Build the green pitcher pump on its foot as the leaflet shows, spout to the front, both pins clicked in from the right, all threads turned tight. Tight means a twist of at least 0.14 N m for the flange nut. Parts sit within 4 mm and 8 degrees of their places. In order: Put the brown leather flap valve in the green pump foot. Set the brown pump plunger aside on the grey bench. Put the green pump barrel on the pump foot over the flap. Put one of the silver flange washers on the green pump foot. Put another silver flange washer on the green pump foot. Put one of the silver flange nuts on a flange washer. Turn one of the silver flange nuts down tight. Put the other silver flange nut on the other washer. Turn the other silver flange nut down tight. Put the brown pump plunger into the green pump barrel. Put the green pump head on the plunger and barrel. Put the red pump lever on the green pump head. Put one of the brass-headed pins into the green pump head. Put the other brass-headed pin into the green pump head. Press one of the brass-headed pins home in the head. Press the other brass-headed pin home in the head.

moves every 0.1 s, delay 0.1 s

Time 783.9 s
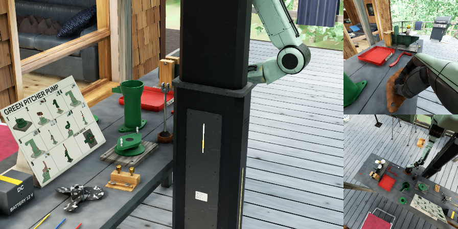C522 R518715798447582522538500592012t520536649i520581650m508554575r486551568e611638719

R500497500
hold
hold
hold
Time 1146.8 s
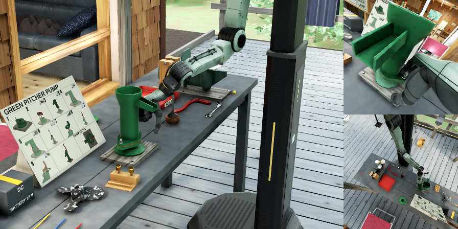C522 R479720748494597477403500526046t520512647i520602648m508553589r487548579e567649823

R501501509
R503501510i498497500
R505501510
Ri497494500
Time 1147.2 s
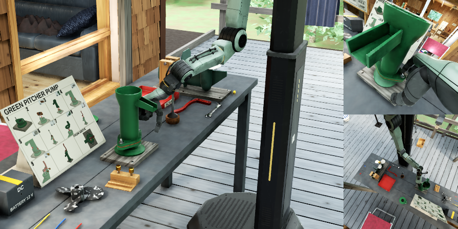C522 R479719751494597476403500525048t520512647i521605648m508553589r487548579e568649825

Rt499500500i497492500
R502503500i499492500
Ri500492501
Rt499500500i501492501
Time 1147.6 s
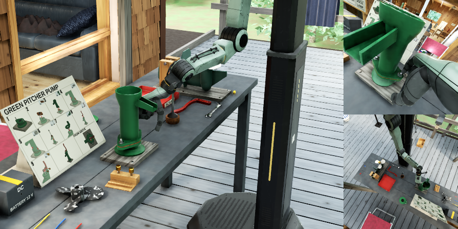C522 R480719752493597477403500526047t519512647i518603648m508553589r487548579e569650826

R505503500
R508503501i501491500
R511503500i502490500
R512503497
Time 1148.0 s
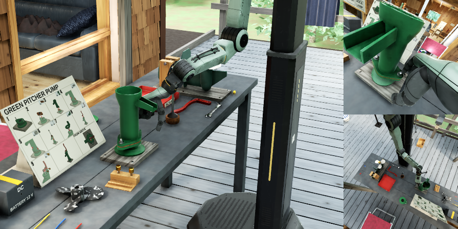C522 R481719753493597477404499527046t518512647i518603649m508553589r487548579e571650827

R509502501i503492500
R505501511i501501500
R493501514i500505500
R479500510i499506500
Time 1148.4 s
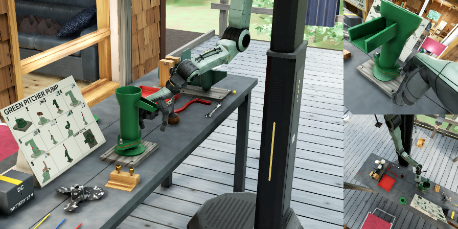C522 R485720754494597477404500526042t518512647i520594649m508553589r487548579e573650830

R476499496t501500500
R482500481i500502500
R494500477
R506499482
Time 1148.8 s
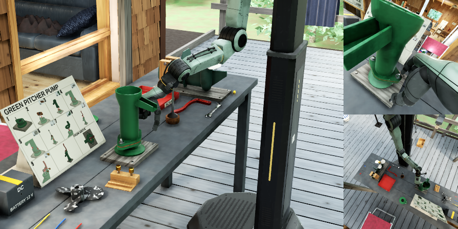C522 R476720753495597476403501526045t519512647i519600649m508553589r487548579e567649825

R511499493
R509499502
R505500507
R502501508
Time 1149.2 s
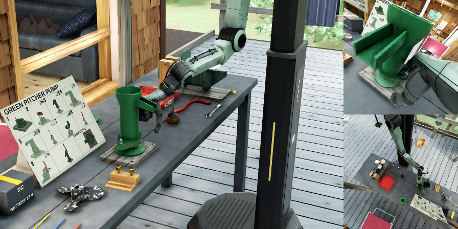C522 R479719749494597477403500526046t519512647i521602649m508553589r487548579e567649823

R502502509i498498499
R504502510
R507502509i497496500
R509503506i498494500
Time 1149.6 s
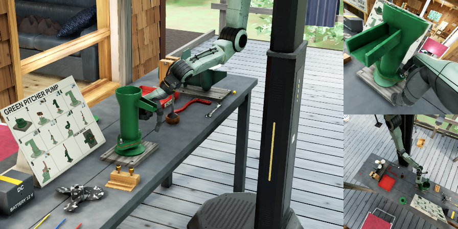C522 R480719751494597476403500526048t519512647i521605648m508553589r487548579e569649826

R510503501i499492500
R511502497t499500500
R510502502i501492501
R506501510i501493501
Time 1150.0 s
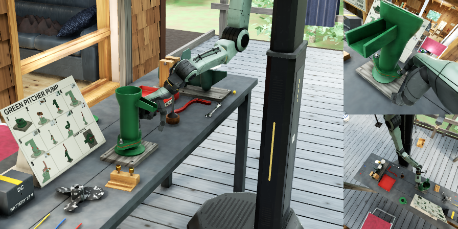C522 R483719753493597477404500527046t519512647i518602648m508553589r487548579e571650828

R494500513t499500500i501501500
R479500509i501504500
R475500496t501500500
R481500481
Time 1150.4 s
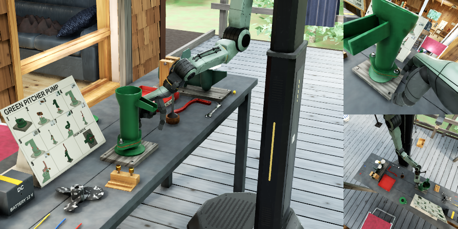C522 R481720757494597476403500526044t518512647i519598648m508553589r487548579e571650829

R494500477
R507499483
R511499494
R509499502
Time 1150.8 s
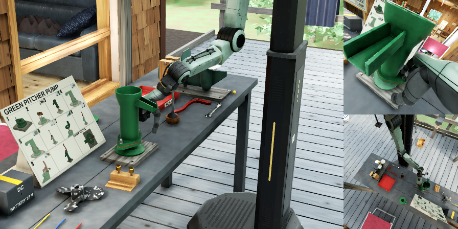C522 R477720749494597477403501526045t519512647i519601648m508553589r487548579e566649823

R505500506
R502501508
R502502509i499497500
R504503509i498496500
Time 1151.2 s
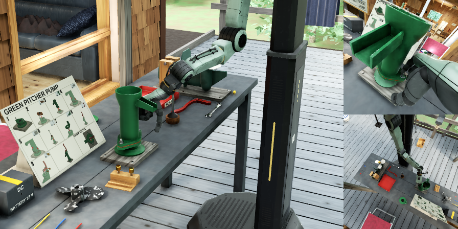C522 R479719750494597476403500526047t519512647i521603649m508553589r487548579e568649824

R507502507
R509503505i498493500
R511503501
R511502497t499500500i501492500
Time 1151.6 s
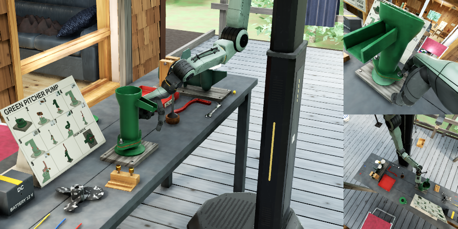C522 R481719753493597477404500526047t519512647i518605648m508553589r487548579e570650827

R509502502i502491500
R506501510i502493500
R494501513i501501500
R479500509i500504500
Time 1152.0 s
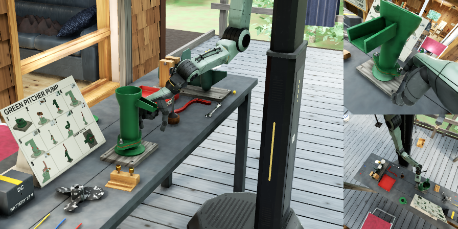C522 R485720754494597477404500526043t518512647i519596648m508553589r487548579e573650830

R475500496t501500500
R481500482i500503500
R494500478
R507499482
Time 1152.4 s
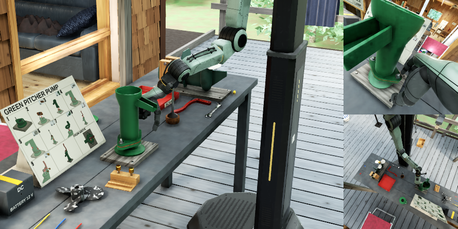C522 R476720753495597476403501526045t519512647i519600648m508553589r487548579e567649825

R511499493
R509499502
R505500506
R502501508i499498500
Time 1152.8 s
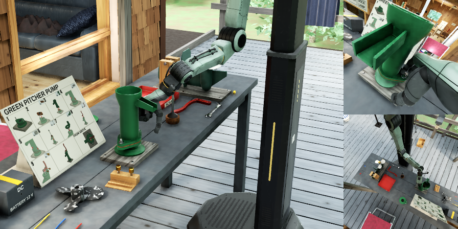C522 R479719749494597476403500526047t519512647i520603648m508553589r487548579e568649824

R502502509i499497500
R504502509i498496500
R506502507
R509503505i499493500
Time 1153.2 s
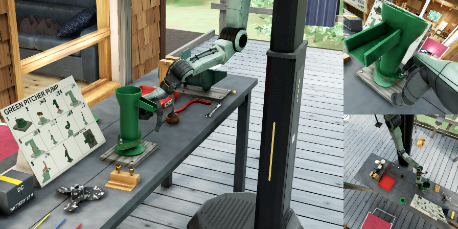C522 R480719751494597476403500526047t519512647i520605648m508553589r487548579e569649826

R511502501
R511502497t499500500i501492501
R509502501i501493501
R506502509
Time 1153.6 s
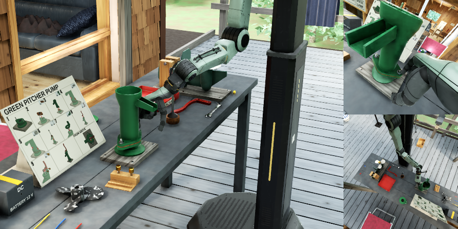C522 R483719753493597477404500527047t519512647i518604648m508553589r487548579e571650828

R494501513i501500500
R480500509i500504500
R476500496t501500500
R481500482i500502500
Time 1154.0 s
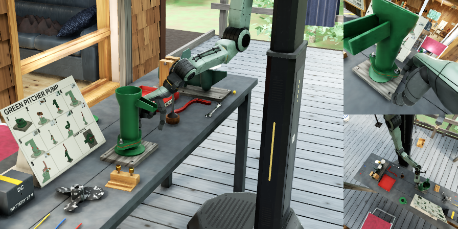C522 R481720757494597477403500526044t518512647i519598649m508553589r487548579e571650829

R493500478
R506499482
R511499493
R509499502
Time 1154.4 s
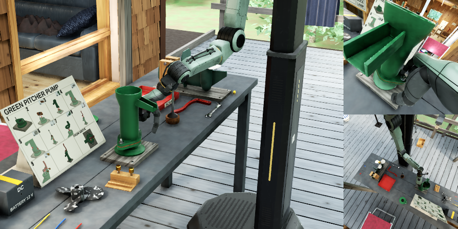C522 R477720749494597477403501526045t519512647i519600649m508553589r487548579e566649823

R505500506
R502501508i500498499
R502502509
R504502509
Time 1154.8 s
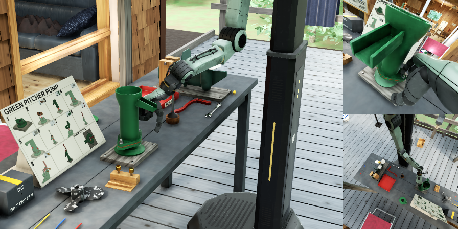C522 R479719750494597476403500526046t519512647i521602649m508553589r487548579e568649824

R507502508i498496500
R509502506
R511502501i499492500
R511502498i500491500
